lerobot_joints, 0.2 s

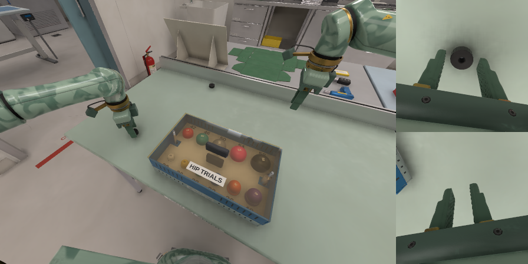R joints 119 36 -105 75 -110 107 -68, 610 -253 162, 0 -1 -100, 94 -33 0, 24. L joints 90 57 -85 98 114 -102 8, 527 324 27, 0 0 -100, 90 44 0, 47. Torso joints 228. Base. Camera 192 11 457, 64 9 -76, 14 -99 0
{"right_j1.pos": 119.2, "right_j2.pos": 35.9, "right_j3.pos": -105.3, "right_j4.pos": 74.7, "right_j5.pos": -110.3, "right_j6.pos": 107.0, "right_j7.pos": -67.9, "right_grip.pos": 22, "left_j1.pos": 90.4, "left_j2.pos": 57.4, "left_j3.pos": -85.4, "left_j4.pos": 97.9, "left_j5.pos": 114.4, "left_j6.pos": -102.2, "left_j7.pos": 8.3, "left_grip.pos": 43, "t1.pos": 227.5, "forward.pos": 0.0, "left.pos": 0.0, "turn_left.pos": 0.0}

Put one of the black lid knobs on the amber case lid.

{"right_j1.pos": 119.2, "right_j2.pos": 35.9, "right_j3.pos": -105.3, "right_j4.pos": 74.7, "right_j5.pos": -110.3, "right_j6.pos": 107.0, "right_j7.pos": -67.9, "right_grip.pos": 22, "left_j1.pos": 89.0, "left_j2.pos": 57.2, "left_j3.pos": -85.3, "left_j4.pos": 97.6, "left_j5.pos": 112.6, "left_j6.pos": -100.6, "left_j7.pos": 7.5, "left_grip.pos": 43, "t1.pos": 227.6, "forward.pos": 0.1, "left.pos": 0.0, "turn_left.pos": 0.0}
